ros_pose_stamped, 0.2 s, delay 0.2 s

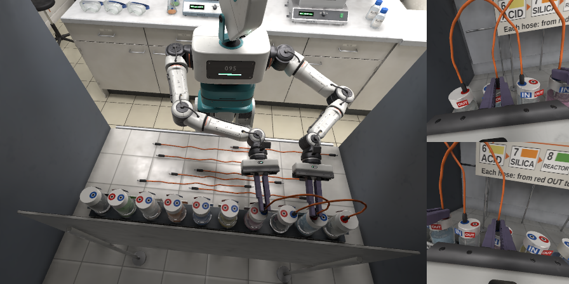R 703 106 170, 98 5 -17, 5 -100 0, 11. L 717 275 169, 98 -9 -17, -9 -100 0, 11. Base. Camera 930 -69 907, -55 0 -83, -1 100 1
right_pose: {position: {x: 0.7028, y: 0.1065, z: 0.1698}, orientation: {x: -0.764, y: -0.020, z: -0.645, w: 0.016}}
right_gripper: {position: 0.0114}
left_pose: {position: {x: 0.7168, y: 0.2748, z: 0.1686}, orientation: {x: 0.763, y: -0.034, z: 0.645, w: 0.027}}
left_gripper: {position: 0.0114}
base: {forward: 0.0000, left: 0.0000, turn_left: 0.000}

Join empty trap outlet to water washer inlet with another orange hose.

right_pose: {position: {x: 0.7027, y: 0.1067, z: 0.1697}, orientation: {x: -0.764, y: -0.020, z: -0.644, w: 0.016}}
right_gripper: {position: 0.0214}
left_pose: {position: {x: 0.7165, y: 0.2749, z: 0.1681}, orientation: {x: 0.764, y: -0.034, z: 0.644, w: 0.027}}
left_gripper: {position: 0.0214}
